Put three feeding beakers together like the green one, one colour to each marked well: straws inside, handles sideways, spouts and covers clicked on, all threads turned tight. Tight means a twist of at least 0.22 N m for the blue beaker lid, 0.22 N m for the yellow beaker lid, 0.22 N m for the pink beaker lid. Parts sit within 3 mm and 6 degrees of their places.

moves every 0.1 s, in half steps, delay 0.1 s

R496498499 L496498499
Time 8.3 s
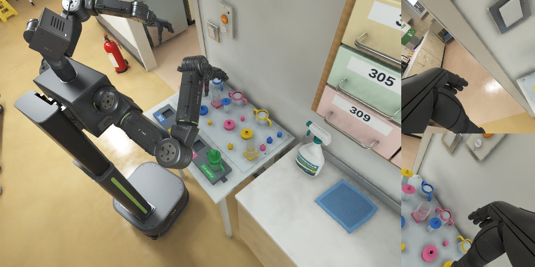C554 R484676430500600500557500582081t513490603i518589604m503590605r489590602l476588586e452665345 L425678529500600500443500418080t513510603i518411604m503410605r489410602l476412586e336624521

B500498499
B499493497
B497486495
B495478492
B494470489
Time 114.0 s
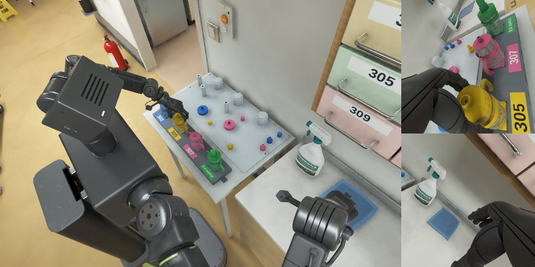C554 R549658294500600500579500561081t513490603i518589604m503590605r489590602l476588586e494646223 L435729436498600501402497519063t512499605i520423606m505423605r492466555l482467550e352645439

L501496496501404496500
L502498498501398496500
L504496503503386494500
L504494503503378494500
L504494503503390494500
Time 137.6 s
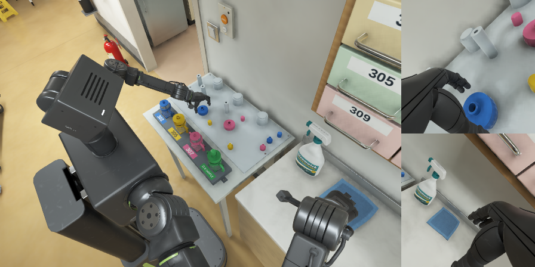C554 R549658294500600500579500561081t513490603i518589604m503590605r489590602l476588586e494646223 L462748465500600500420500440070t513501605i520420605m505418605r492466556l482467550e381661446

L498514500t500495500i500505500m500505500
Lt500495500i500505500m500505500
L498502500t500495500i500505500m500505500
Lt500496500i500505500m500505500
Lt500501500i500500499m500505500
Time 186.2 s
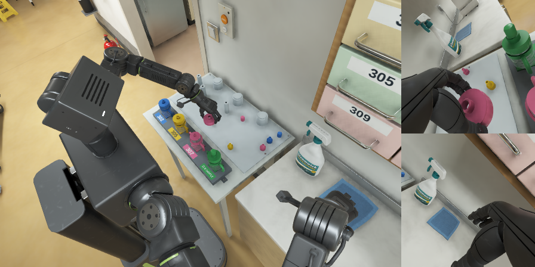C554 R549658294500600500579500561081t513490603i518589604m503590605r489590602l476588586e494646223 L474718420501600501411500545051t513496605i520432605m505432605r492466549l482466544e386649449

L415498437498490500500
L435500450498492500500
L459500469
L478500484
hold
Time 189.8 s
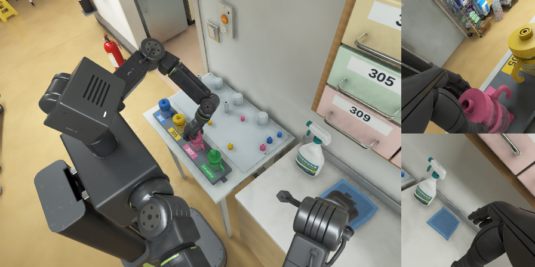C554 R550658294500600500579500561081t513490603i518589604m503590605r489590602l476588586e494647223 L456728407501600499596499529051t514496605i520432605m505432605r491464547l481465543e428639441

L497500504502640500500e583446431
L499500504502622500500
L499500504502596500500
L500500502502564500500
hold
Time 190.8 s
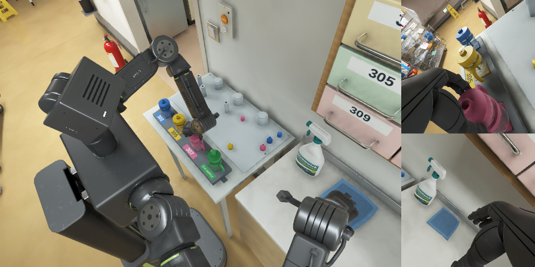C554 R550658294500600500579500561081t513490603i518589604m503590605r489590602l476588586e494647223 L456728407500600500580500440051t512496605i520432605m505432605r491464547l481465543e444629427

Lt500495500i500502500m500502500
Lt500501500i500499500m500499500
L496500499500496500500t500501500i500499500m500499500
L496500499500468500500t500502500i500498500m500499500
L498500500500432500500t500502500i500498500m500498500
L498498502498398498500t500504500i500494500m500494500r500500501l500500501
L498498502498376498500t500503500i500494500m500493500r500501503l501502502e452524543
L498498502498366498500t501500500m500495500r500502506l501502505
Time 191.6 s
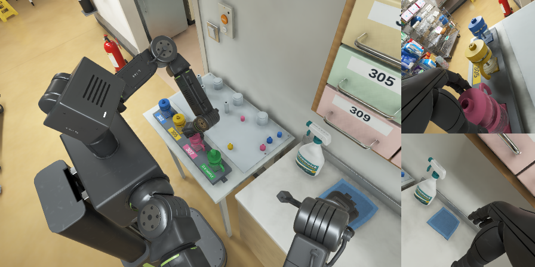C554 R550658294500600501579500561081t513490603i518589604m503590605r489590602l476588586e494647223 L456728407500600501594500466059t512500605i520428605m506428605r491464547l481465543e441631431

L498500500498360500500t500498500l500501503e435522548
L498500500498360500500r500500503l500500502
L498500500498358500500r500499503l500500501e399544558
L498500500498358500500t500499500r500500502e372556561
L496500501498358500500l500500501e353570554
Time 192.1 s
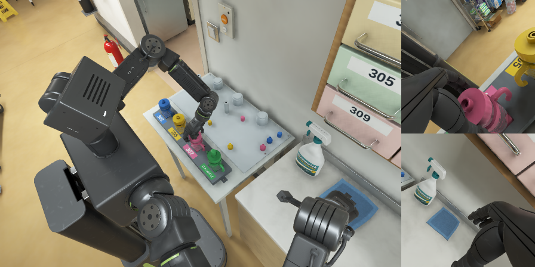C554 R550658294500600500579500561081t513490603i518589604m503590605r489590602l476588586e494647223 L457728407501600501582499558063t513499605i520423605m506423605r491466553l481466547e427636441

L495500503500360500500r500500501l500500501
L497498504500358500500r500500501
L498498502500358498500l501500501e371514517
L498498500498360498500e379512508
L498498498498368498500l501500501e388514501
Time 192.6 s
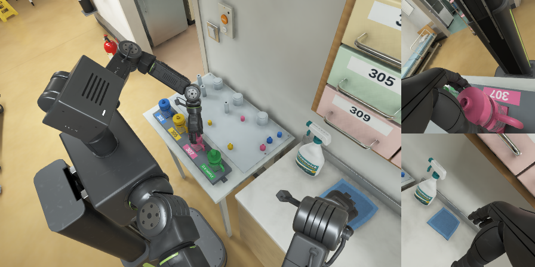C554 R549658294500600500579500561081t513490603i518589604m503590605r489590602l476588586e494646223 L457728408499600502495498600063t513499605i520423605m506423605r491466555l481467549e399645449

L496498497498376498500e403514496
L497498495499384496500
L499496494499390496500l500501501
L499496492499394496500
L501496494499386496500
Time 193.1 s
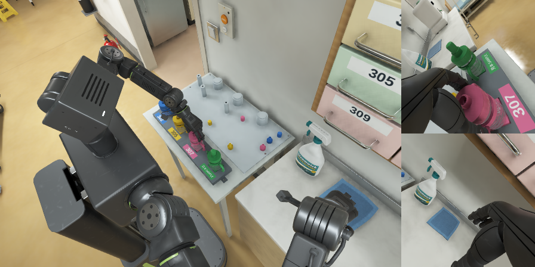C554 R549657294500600500579500561081t513490603i518589604m503590605r489590602l476588586e494646223 L456729408498600502420498561063t513499605i520423605m506423605r491466555l482467550e381648449

L502496498501374496500
L504494501501362494500
L504494503501358492500
L504494501501378492500e552570491
L502494500501406494500
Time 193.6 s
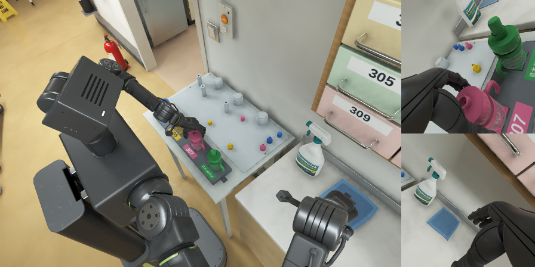C554 R549657294500600500579500561081t513490603i518589604m503590605r489590602l476588586e494646223 L456729407498600500402498479063t513499605i520423605m506423605r491466555l482468550e376661446

L500496500502442498500
L498498498502470500500
L496500497
hold
hold
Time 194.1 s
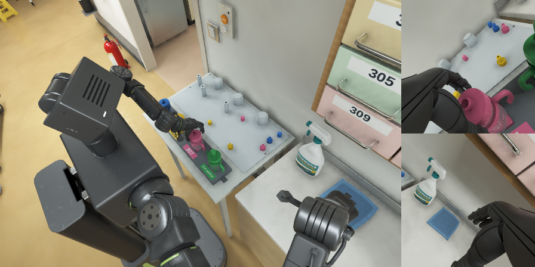C554 R550658294500600500579500561081t513490603i518589604m503590605r489590602l476588586e494646223 L457728407500600500420500440063t513499605i520423605m506423605r491466555l482468550e384668445

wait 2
Lt500499500i500502500m500502500
Lt500495500i500505500m500505500
L498500500500502500500
L498500500500504500500t500495500i500505500m500505500
L498500502500518500500t500496500i500505500m500505500
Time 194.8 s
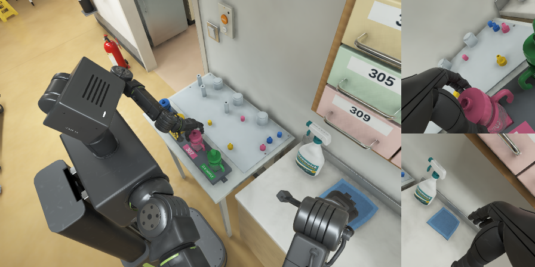C554 R550658294500600500579500561081t513490603i518589604m503590605r489590602l476588586e494646223 L457728407500600500420500440056t513495605i520427605m505426605r491466555l482468550e384668444

L498500502500538500500t500501500i500501500m499500500
L496502501500576500500t500492500i499503500m500503499l500500499
L496502499500610500500t500482499i499507500m500507499r500500497l501500498
L494502499498634502500t500475497i499511499m500511498e456424511
L496500499498640500500t500477497i499512499l501499498
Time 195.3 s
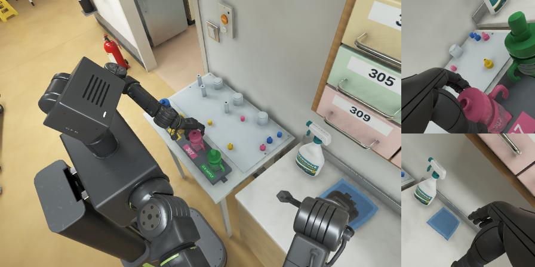C554 R550658294500600500579500561081t513490603i518589604m503590605r489590602l476588586e494646223 L457729407499600501404499471052t514493605i520429605m505428605r491466555l482468549e378663445

L498498500496632497500i499513499m500513498r500500498l501500498e521420518
L500498502497616495500r500500498e554418519
L501498506499606496500r500500498l500500498e560438516
L501498506500606498500t502477496r500500498l500500498e559472510
L501498504500610500500
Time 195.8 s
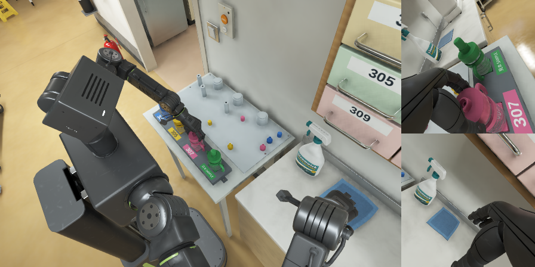C554 R550658294500600500579500561081t513490603i518589604m503590605r489590602l476588586e494646223 L456729407499600501418499557050t512492605i520429605m505428605r492466551l483467546e381647449

L500498500498622500500m500512498r500500498l500499498
L500498498496634499500
L500498498496642499500e604518495
L500498498498646502500t500477496r500499499l500499499e624506489
L500498498500648502500
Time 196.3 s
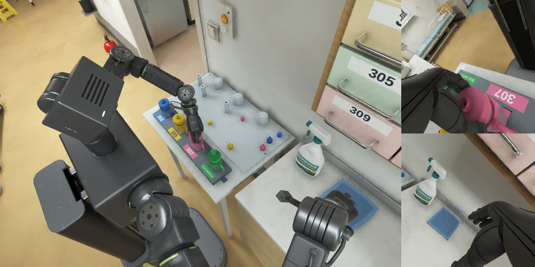C554 R549658294500600500579500561081t513490603i518589604m503590605r489590602l476588586e494646223 L457729407501600501488499599050t513492605i520429605m505428605r492466549l482466544e395650449

L499498496500648502500e637476472
L499498496500648502500e645454460
Re500492500 L498498498502648502500t499477496r500499499e647430446
Re502500500 L498498500504648503500e641428437
L496500501504648503500e621436431
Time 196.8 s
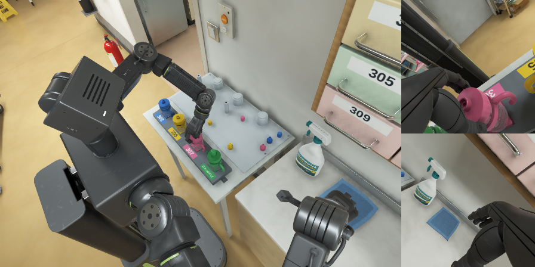C554 R550657294500600500579500561081t513490603i518589604m503590605r489590602l476588586e494646223 L457729407501600499579499561050t513492604i520430605m505429605r492465548l482465543e421644444

L496500501504650503500e606438427
L495500503502650500500e587440430
L497500504502630500500
L498498502502602500500e547466453
L498498500502566500500
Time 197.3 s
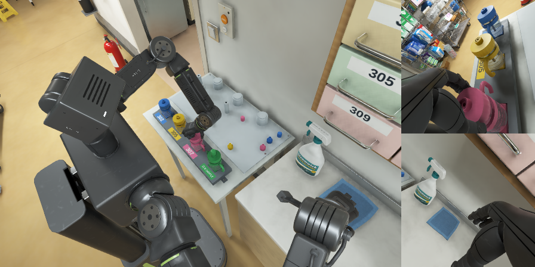C554 R550658294500600500579500561081t513490603i518589604m503590605r489590602l476588586e494647223 L457729407501600500594499465050t513492604i520429605m505429605r492465547l482465543e441631431

hold
hold
L498498502500504500500
hold
hold
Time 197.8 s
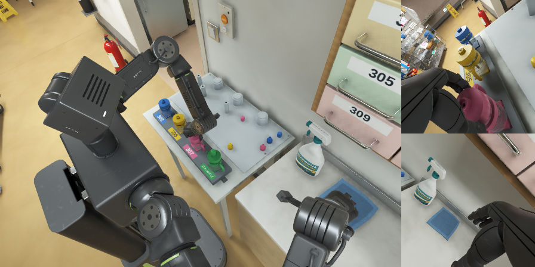C554 R550658294500600500579500561081t513490603i518589604m503590605r489590602l476588586e494647223 L457729407500600500580500440050t512492604i520430605m505429605r492465547l482465543e445629427

Lt500478497i499511499m501511498r500499499
L496500499t500489500i500505500m500505500
Lt500501500i500499500m499500500r500501500
Lm500499500r500501501
L498498500500496500500t500501500i500498500m500498500
L498498500500468500500t500501500i500498500m500498500
L498498500500434500500t500503500i500497500m500497500
L496498501500398500500t500505500i500495500m500495500r500500502l500501502e466522535
